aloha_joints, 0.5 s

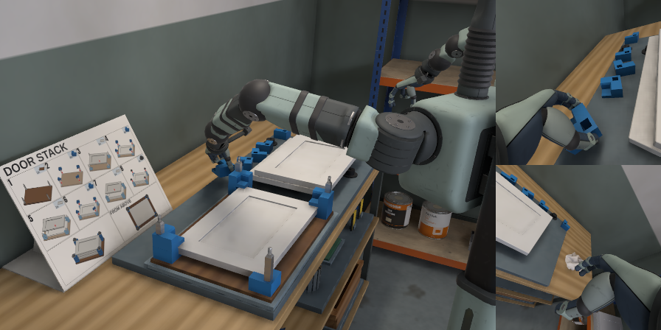R joints 162 41 -5 108 15 -11 -45, 514 -376 222, 1 0 -100, 99 11 1, 62, tips 12 2 105, 20 77 105, 5 77 105, -8 34 55. L joints 105 32 35 66 4 -16 -28, 666 224 83, -2 -41 -91, -100 5 0, 47, tips 13 -9 105, 20 -68 105, 6 -68 105, -8 -34 49. Torso joints 704. Base. Camera -533 990 716, 75 -53 -41, -57 -82 3
[1.824, 0.564, 0.606, 1.160, 0.072, -0.277, -0.483, 0.58, 0.013, -0.009, 0.105, 0.020, -0.068, 0.105, 0.006, -0.068, 0.105, -0.008, -0.034, 0.049, 2.820, 0.716, -0.079, 1.878, 0.257, -0.187, -0.782, 0.77, 0.012, 0.002, 0.105, 0.020, 0.077, 0.105, 0.005, 0.077, 0.105, -0.008, 0.034, 0.055, 0.704, 0.000, 0.000, 0.000]

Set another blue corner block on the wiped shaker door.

[1.834, 0.563, 0.605, 1.162, 0.078, -0.283, -0.480, 0.40, 0.014, -0.033, 0.100, 0.019, -0.056, 0.104, 0.005, -0.056, 0.102, -0.008, -0.035, 0.047, 2.819, 0.716, -0.079, 1.878, 0.257, -0.187, -0.782, 0.77, 0.012, 0.002, 0.105, 0.020, 0.077, 0.105, 0.005, 0.077, 0.105, -0.009, 0.034, 0.055, 0.704, 0.000, 0.000, 0.000]
